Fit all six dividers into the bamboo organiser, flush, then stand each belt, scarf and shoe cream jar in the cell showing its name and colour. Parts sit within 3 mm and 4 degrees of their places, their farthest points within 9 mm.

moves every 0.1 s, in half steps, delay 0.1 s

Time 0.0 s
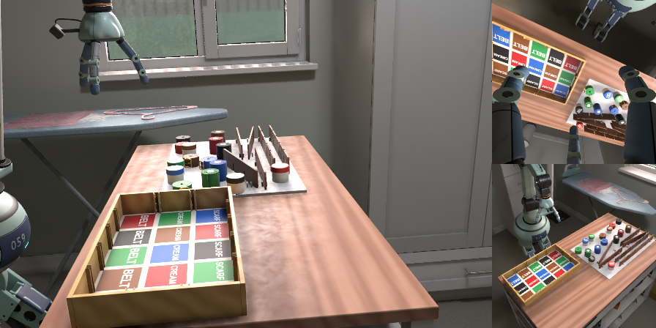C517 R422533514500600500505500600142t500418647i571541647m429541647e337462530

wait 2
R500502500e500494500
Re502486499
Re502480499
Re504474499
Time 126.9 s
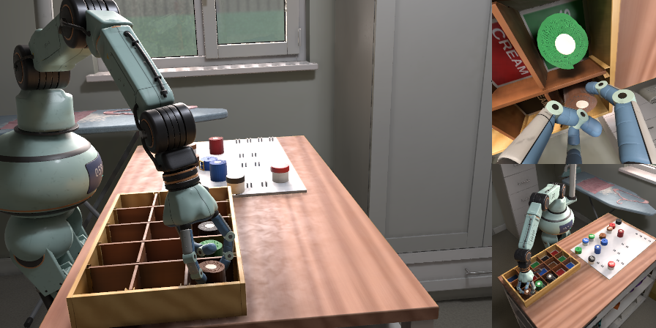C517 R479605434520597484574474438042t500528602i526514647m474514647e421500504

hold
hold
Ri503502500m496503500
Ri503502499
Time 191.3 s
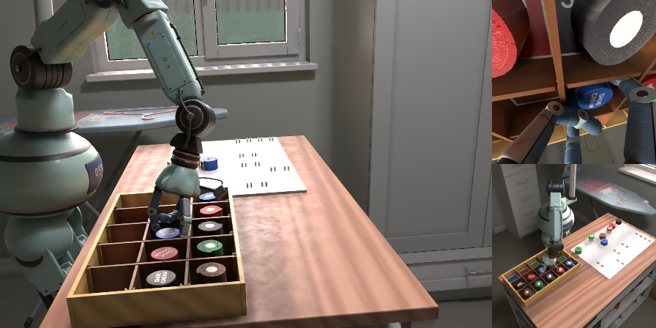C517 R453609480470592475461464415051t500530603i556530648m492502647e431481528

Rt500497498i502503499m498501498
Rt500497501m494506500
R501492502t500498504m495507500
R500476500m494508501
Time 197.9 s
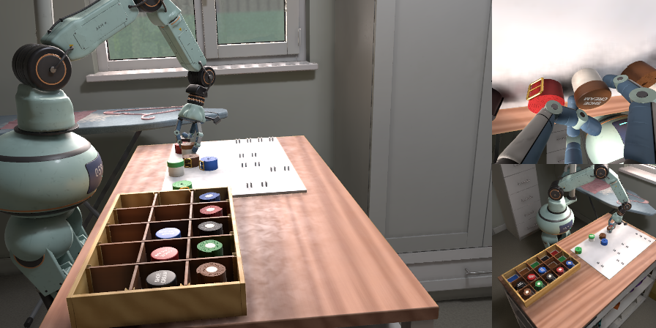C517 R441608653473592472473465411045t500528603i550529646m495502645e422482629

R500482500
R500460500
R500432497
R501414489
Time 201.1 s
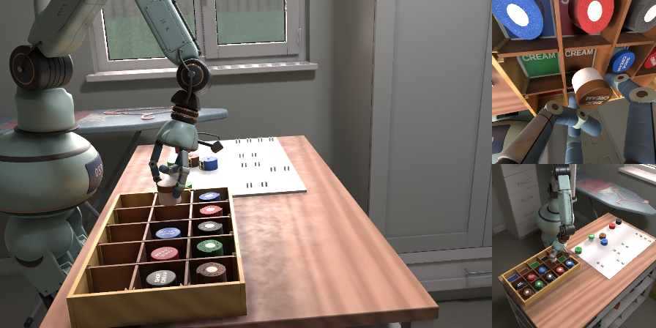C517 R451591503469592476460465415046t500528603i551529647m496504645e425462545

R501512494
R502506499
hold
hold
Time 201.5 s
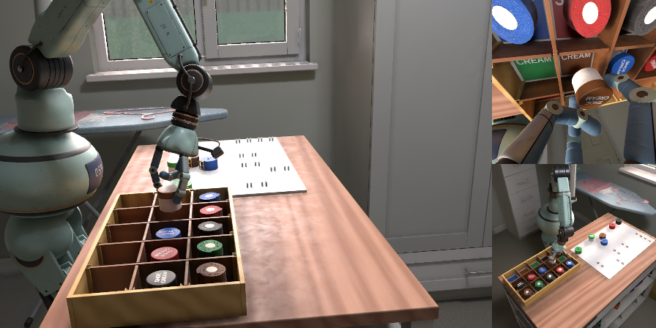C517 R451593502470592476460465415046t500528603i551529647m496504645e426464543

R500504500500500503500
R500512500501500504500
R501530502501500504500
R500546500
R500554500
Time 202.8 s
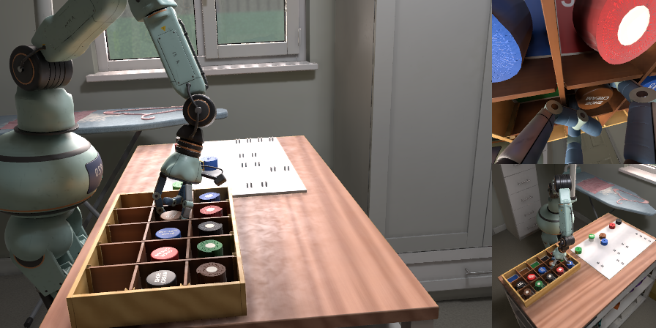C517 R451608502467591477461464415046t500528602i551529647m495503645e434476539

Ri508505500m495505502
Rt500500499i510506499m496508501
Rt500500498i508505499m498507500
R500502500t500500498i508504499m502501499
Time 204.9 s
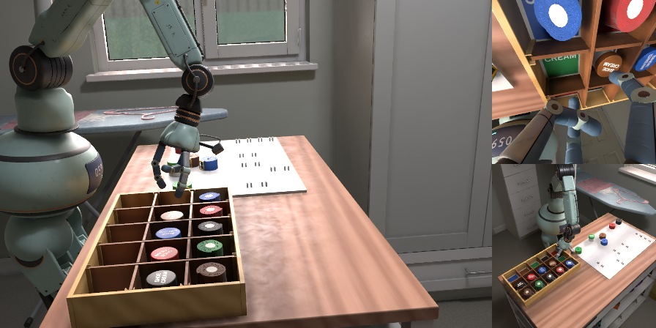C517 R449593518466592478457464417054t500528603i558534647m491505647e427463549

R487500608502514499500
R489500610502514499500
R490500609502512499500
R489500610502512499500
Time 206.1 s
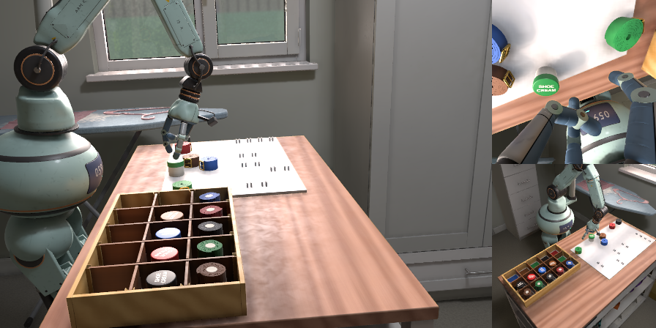C517 R442592590465593486435466432054t500528603i558533647m491505647e424457585

R493512579502508499500
R494516558
R497518535
R499518518
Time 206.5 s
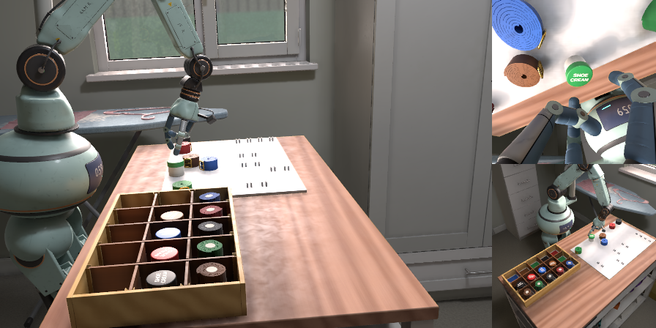C517 R440595605466593488431467435054t500528603i558533647m491505647e423459594

R500512507
R501506502
R500502500500502500500
hold
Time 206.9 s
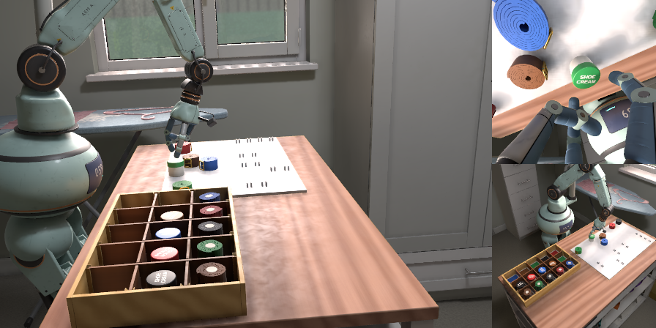C517 R440597607466593489431467436054t500528603i558533647m491505647e425461596

hold
hold
R500510500
R499520498501500502500
R500534500
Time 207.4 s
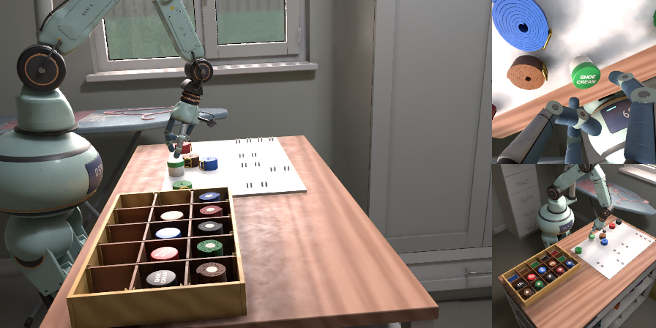C517 R440598607465593489431467436054t500528603i558533647m491505647e425462596

R502544499502500499500
R500540500
R500528500
R500514500
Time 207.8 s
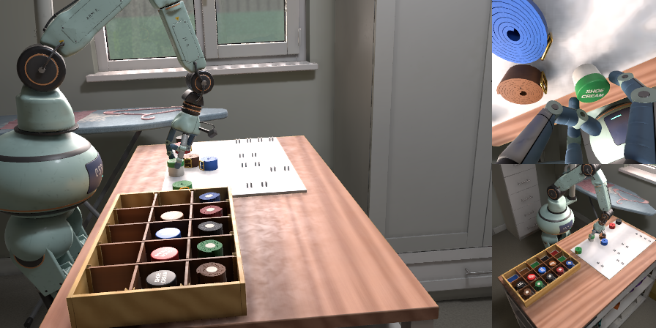C517 R440606606465593490431467436054t500528603i558533647m491505647e430467598

hold
hold
hold
Ri492495500m503498498
hold
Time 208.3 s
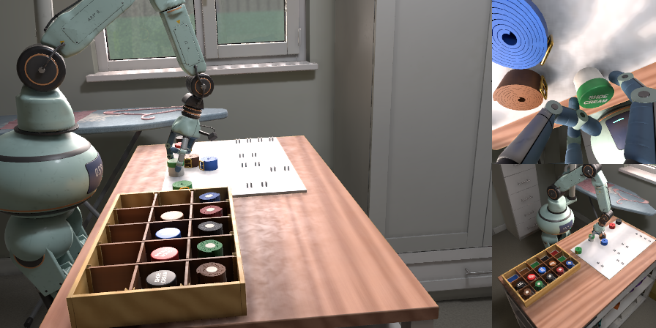C517 R440608606465593490431467436054t500528603i558533647m491505647e431469598

Ri492496500
Ri494497500m502499500
Ri492496499m504499499
Ri492496499m506499499
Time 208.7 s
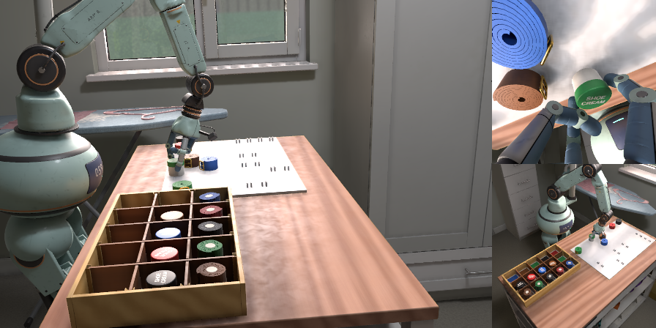C517 R440608606465593490431467436047t500528603i551529647m493503646e431469598

Ri491495499m507500498
Ri491495499m509501497
Ri491495500m510502496
Rm511503495
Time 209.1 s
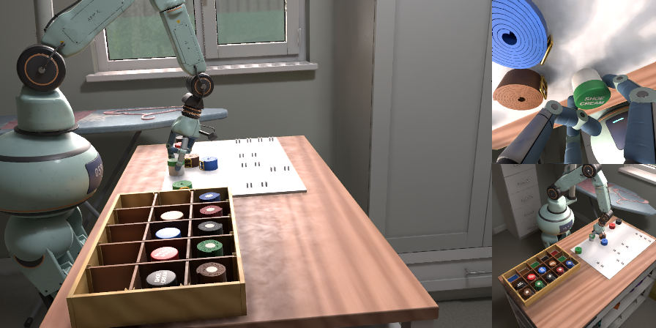C517 R440608606465593490431467436045t500528603i549528646m493502646e431469598

hold
hold
R500484500
R500464500
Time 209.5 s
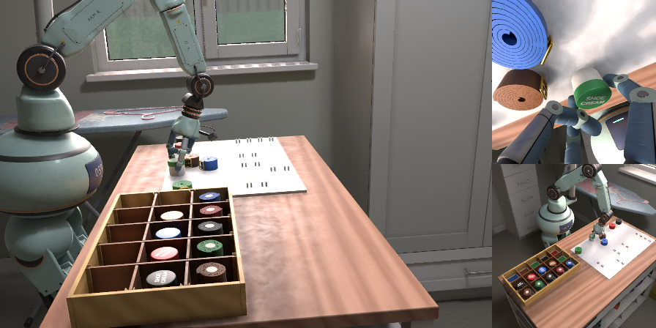C517 R440607606465593490431467436044t500528603i550528646m495501645e431469598

R500436500
R501418494500502500500
R508428461498514501500
R515452428498526501500
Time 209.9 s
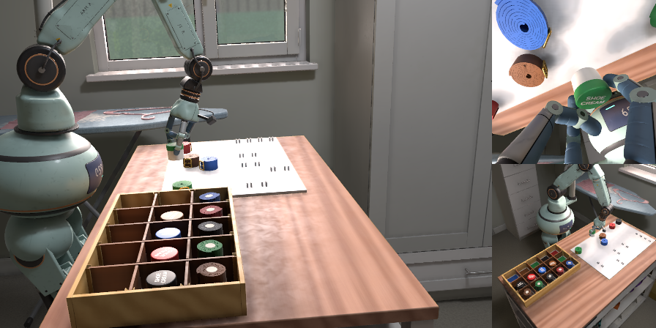C517 R440593605466593491429468437044t500528603i550528646m495501645e424460595

R520476411501532502500
R521490406500534500500
R520496404498536501500
R520498404498536501500
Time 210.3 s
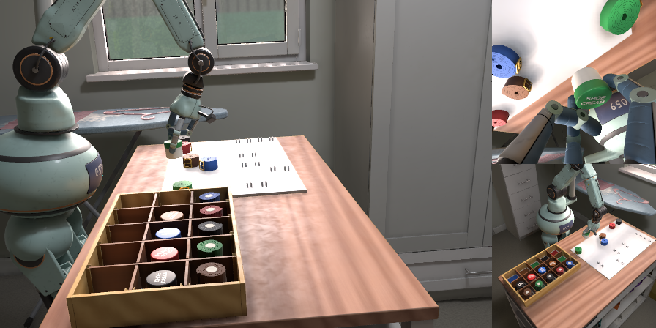C517 R444588586464593500416468456044t500528602i550528646m495501645e422455581

R521500406498536501500
R519500407497536500500
R519498407497536500500
R521498406499536498500
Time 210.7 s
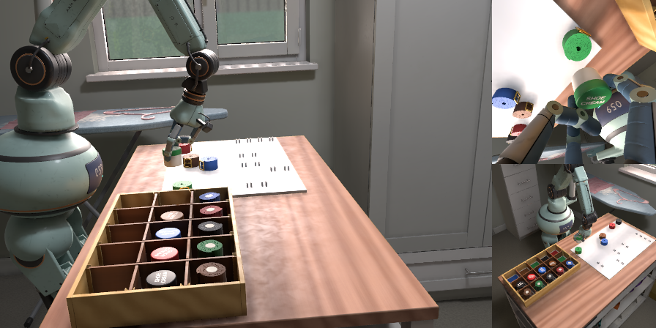C517 R449588565465593510407467482044t500528603i550528646m495501645e424456568

R518500405500536500500
R520500404498536501500
R521498406498536501500
R519500407497536500500
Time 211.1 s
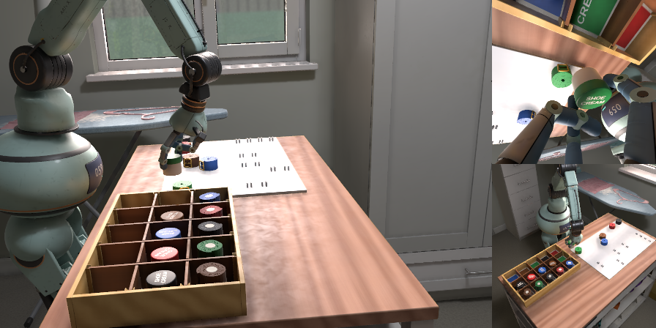C517 R453588545469593519406467508044t500528603i550528646m495501645e424459554

R517502411497534500500
R515506418500530500500
R514512433500520500500
R511516451497510500500
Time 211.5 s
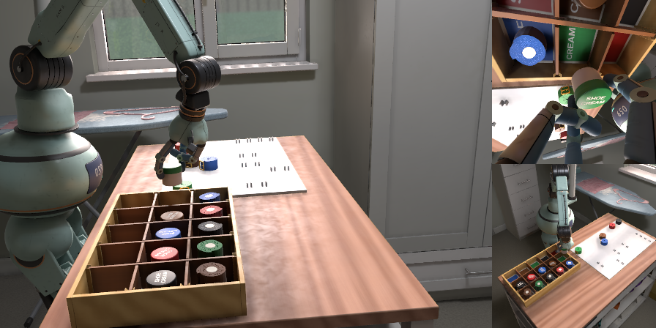C517 R457589526474593526411466530044t500528603i550528646m495501645e425464542

R506516472497504500500
R502514486
R501510494
R502506499
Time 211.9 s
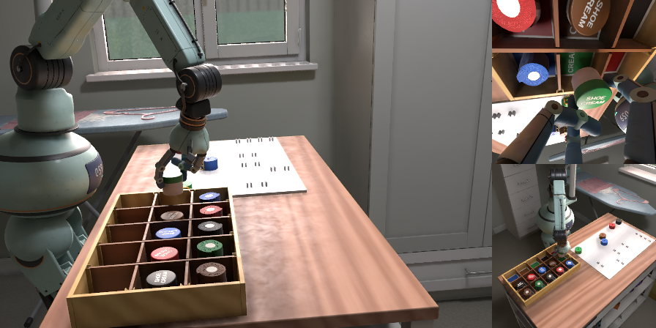C517 R458592521475593526412467533044t500528603i550528646m495501645e426468537

hold
hold
hold
R498502501503502498500
R498508501505504496500
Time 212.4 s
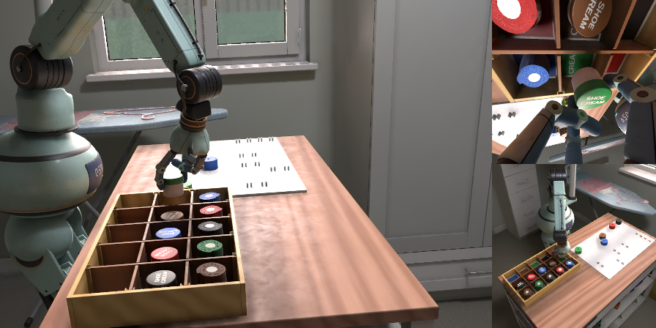C517 R458593521475593526412467533044t500528603i550528646m495501645e426469536

R499526498504504495500
R499542498504502495500
R500554500
R500556500
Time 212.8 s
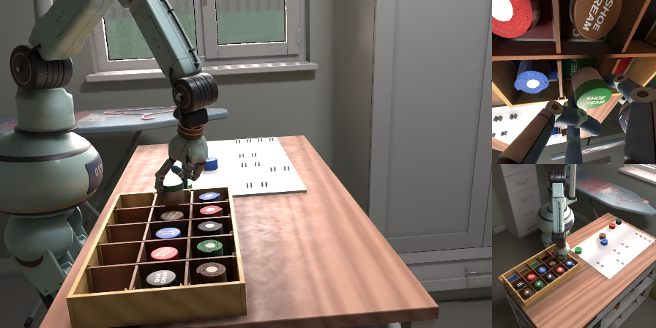C517 R458598521479593530411469534044t500528603i550528646m495501645e427471534

R500544500
R500528500
R500514500
hold
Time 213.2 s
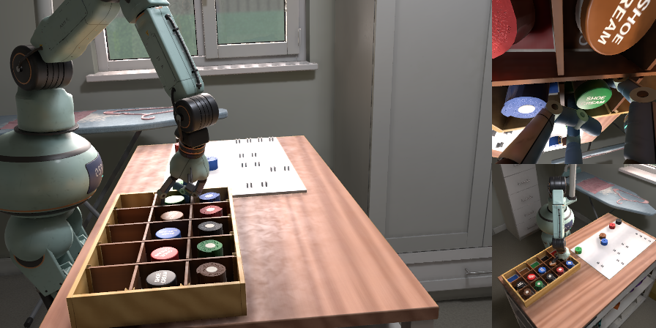C517 R458608521479593530411469534044t500528603i550528646m495501645e431478531

hold
hold
Ri510506500m494503503
Ri512507499m491505504
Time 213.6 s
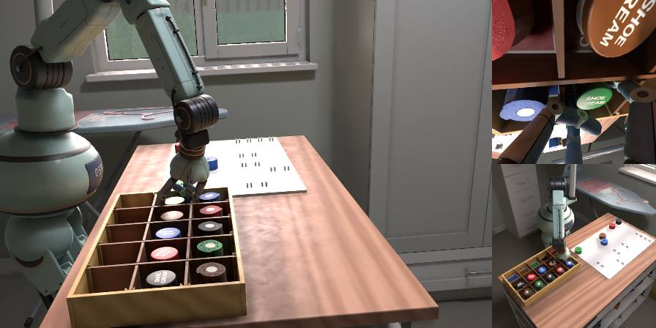C517 R458608521479593530411469534044t500528603i550529646m495501645e431478531

Ri514508497m489506504
Ri512506497m489505503
R500500500i511504498m492502501
Ri510502499m494499500
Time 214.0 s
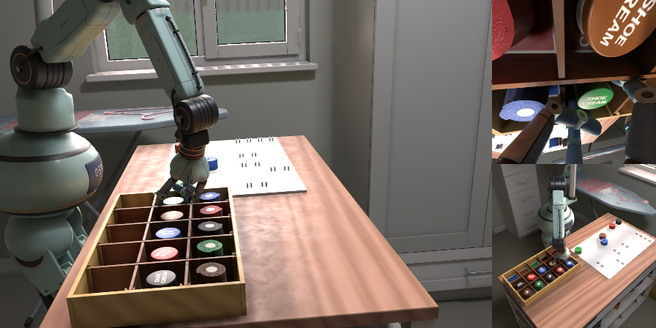C517 R458608521479593530411469535056t500528603i559535646m490506647e431478531

Ri508499499m496496500
Ri506497499m498494500
Ri504496499m499492501
Ri501496499m500492501
Ri499496498m501493500
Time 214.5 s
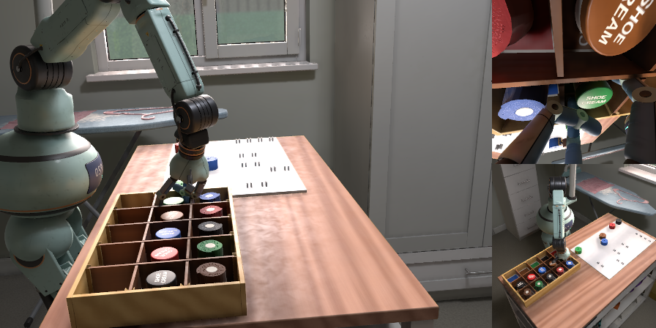C517 R458608521479593530411469535055t500528603i560533647m491503646e431478532

Ri498498498m502494499
R503498498i498500499m503496498
R503484498i499503500m501500498
R503466500i502505501m496507500
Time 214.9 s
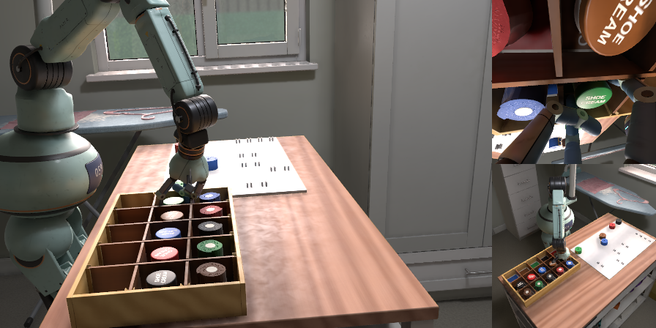C517 R458608521479593530411469535049t500528603i556531645m494499646e431478531

R500442513500498500500m497507500
R500428530500494500500i502501501m497505501
R502444562500484500500
R504472590501472502500
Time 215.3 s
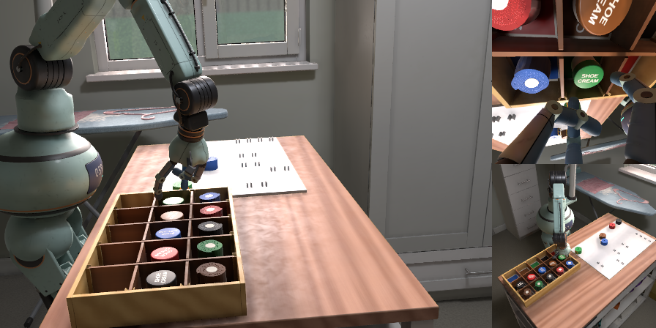C517 R458596524479593529410470533054t500528603i558535646m492504646e427469536

R507490601498466501500
R505496602498464501500
R501500603500464500500
R498500602499462498500
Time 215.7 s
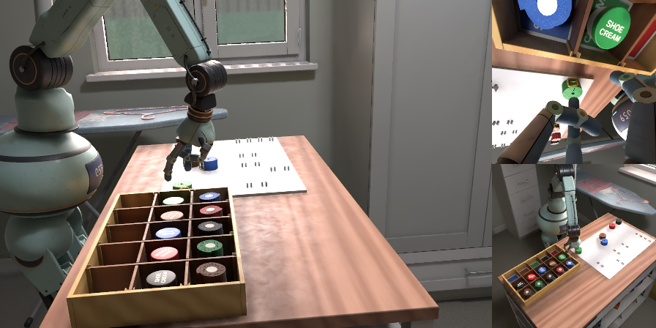C517 R459593544472594522405469511055t500528603i559534646m492505646e428464550

R497498601499462498500
R497498601502464499500
R494500600502464499500
R491500600500464500500
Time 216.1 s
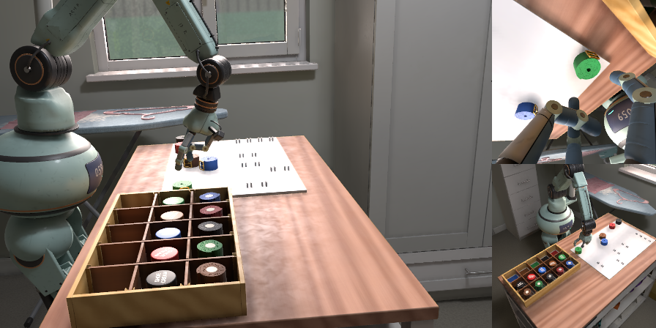C517 R458592566468594513406470485055t500528603i559534646m492505646e429462565

R488500603499464498500
R485500602499462498500
R484498601502464499500
R485498598502464499500
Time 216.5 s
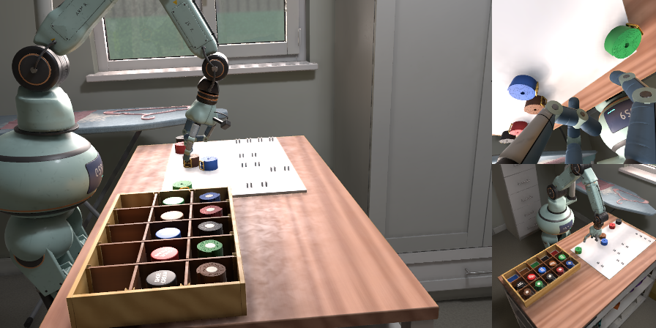C517 R456592588467594502414471459055t500528603i559534646m492505646e428461580

R482498597502464499500
R477500598500464500500
R475500598500464497500
R476500600500462497500
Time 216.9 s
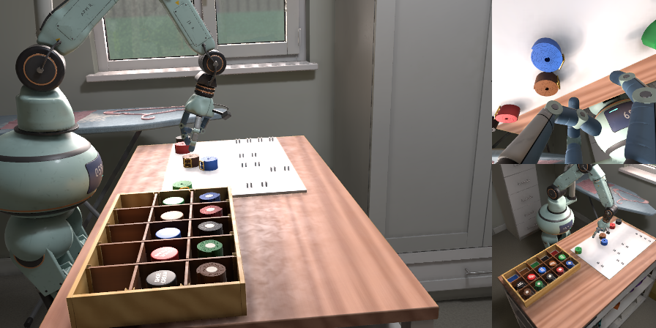C517 R452592609468595493428471437054t500528603i559534646m492505646e426461594

R473498596502464499500
R470500596502464499500
R468500593502464499500
R466500594502464499500
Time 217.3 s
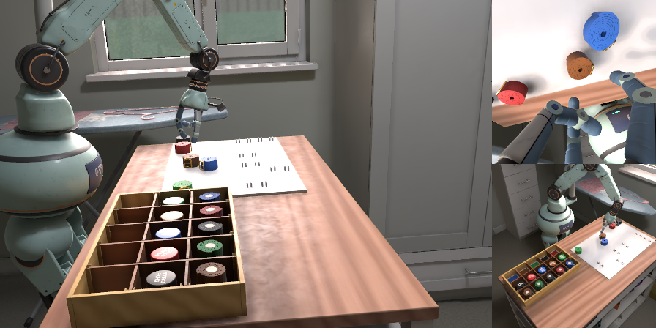C517 R446592631473595484449472419055t500528603i559534646m492505646e421463609

R464498594502464499500
R461498593502464499500
R461502591502466499500
R464504584502472499500
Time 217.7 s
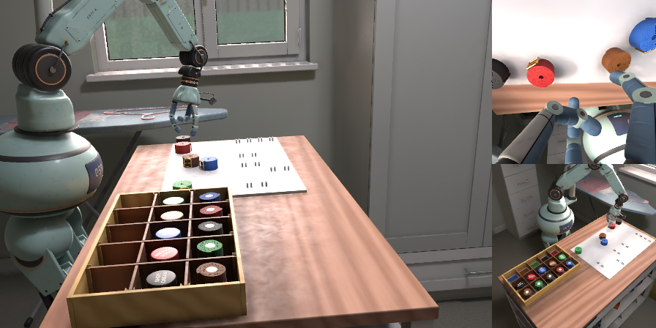C517 R438592651480595478473473408054t500528603i559534646m492505646e414466621

R471510568502482499500
R478516550500490500500
R488518530
R494518515
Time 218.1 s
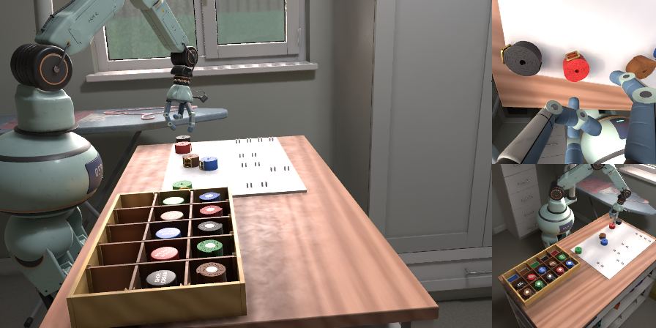C517 R432594666484596475487473405055t500528603i559534646m492505646e410471631

R498512504
R500506500
R500502500
hold
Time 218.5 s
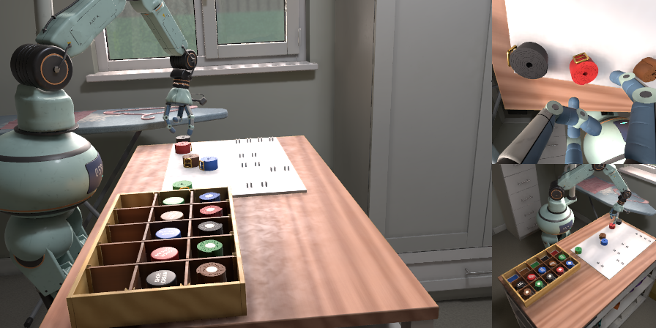C517 R431597668484596475487473405055t500528603i559534646m492505646e410473633

hold
hold
Ri501500500
hold
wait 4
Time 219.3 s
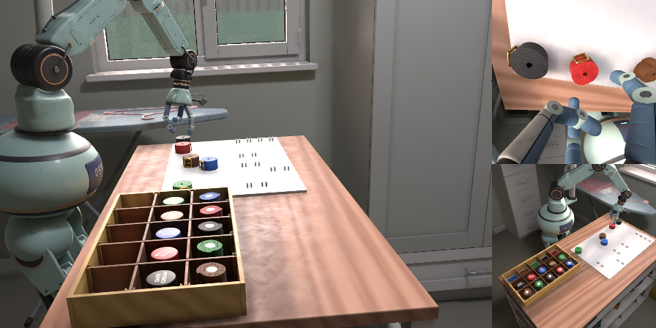C517 R431597668484596475487473405055t500528602i559534646m492505646e410473633

hold
hold
hold
hold
R500510500
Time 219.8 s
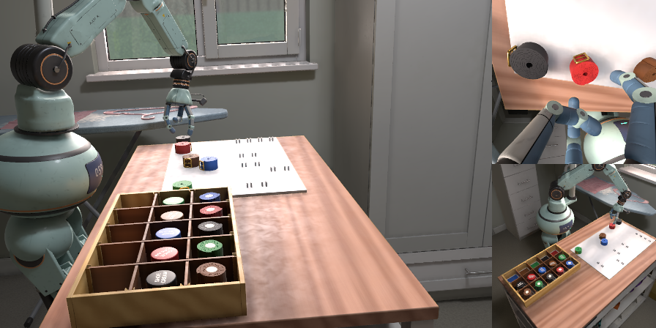C517 R431597668484596475487473405055t500528603i559534646m492505646e410473633

R500522500503500500500
R502538499
R502548499
R500542500
